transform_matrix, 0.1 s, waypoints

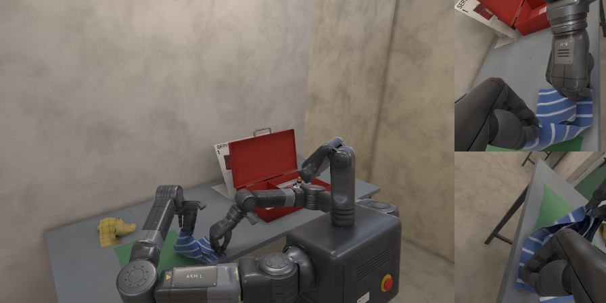R 451 133 20, 1 4 -100, 18 98 4, 0, tips 14 45 123, 20 52 126, 4 46 125, -12 47 122, -28 49 110. L 500 229 127, 0 0 -100, -61 79 0, 0, tips 12 -36 125, 17 -49 125, 4 -49 126, -13 -47 122, -27 -49 109. Base. Camera -382 650 782, 78 -52 -34, -56 -83 -1
right matrix: -0.984 0.175 0.012 0.451 0.176 0.984 0.039 0.133 -0.005 0.040 -0.999 0.020; gripper: 0.000; thumb: 0.014 0.045 0.123; index: 0.020 0.052 0.126; middle: 0.004 0.046 0.125; ring: -0.012 0.047 0.122; little: -0.028 0.049 0.110
left matrix: -0.789 -0.615 0.001 0.500 -0.615 0.789 -0.002 0.229 0.000 -0.002 -1.000 0.127; gripper: 0.000; thumb: 0.012 -0.036 0.125; index: 0.017 -0.049 0.125; middle: 0.004 -0.049 0.126; ring: -0.013 -0.047 0.122; little: -0.027 -0.049 0.109
base: 0.000 0.000 0.000

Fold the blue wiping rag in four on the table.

right matrix: -0.984 0.176 0.011 0.452 0.176 0.984 0.040 0.128 -0.004 0.041 -0.999 0.030; thumb: 0.017 0.065 0.114; index: 0.020 0.037 0.120; middle: 0.005 0.040 0.122; ring: -0.012 0.048 0.122; little: -0.028 0.050 0.109
left matrix: -0.797 -0.604 0.000 0.500 -0.604 0.797 -0.007 0.230 0.004 -0.006 -1.000 0.127; thumb: 0.017 -0.062 0.115; index: 0.020 -0.035 0.119; middle: 0.005 -0.041 0.122; ring: -0.013 -0.048 0.122; little: -0.028 -0.049 0.109
